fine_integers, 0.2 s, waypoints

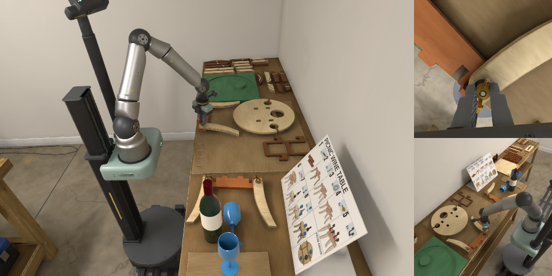R 358 260 67, -8 2 -100, 75 -65 -7, 16. Base. Camera 501 -976 929, -8 78 -62, 100 4 -8
35750,25982,6744,-28093,-12840,1038,1581,0,0,0

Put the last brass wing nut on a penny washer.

35780,25983,6849,-28106,-12905,1023,0,-7,-13,0
